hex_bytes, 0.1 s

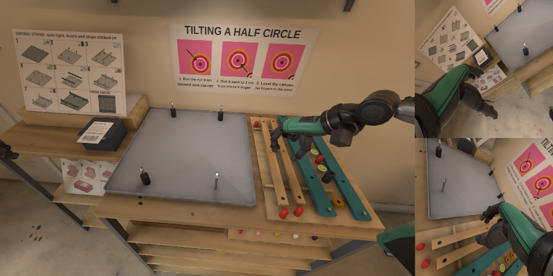R 231 360 335, 0 100 1, -70 -1 71, 38, tips 15 21 124, 24 74 126, 6 73 125, -10 40 66, -21 39 60. L -405 273 178, 1 100 0, -11 0 -99, 96, tips 15 12 123, 21 -106 124, 4 -106 125, -13 -107 122, -28 -104 102. Base. Head -15 38. Camera 491, 2 68 73, 100 -2 0

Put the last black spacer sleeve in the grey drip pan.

74971A7FF8028067D69A7800800800800800800800800800800800800800800800800800800800800800000800800800800800800800800800800800800800800800800800800800800
